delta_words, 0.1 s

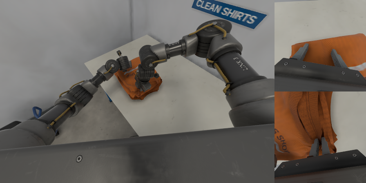R 24 561 375, -9 98 15, 53 17 -83, 11. L -109 562 593, -12 74 66, 98 0 18, 77. Base. Head -5 58. Camera 644, 0 85 53, 100 0 0

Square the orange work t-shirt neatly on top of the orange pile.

R left 1 away 1 tipaway 0 close 1 L down 2 tipaway 0 open 1 B500500500
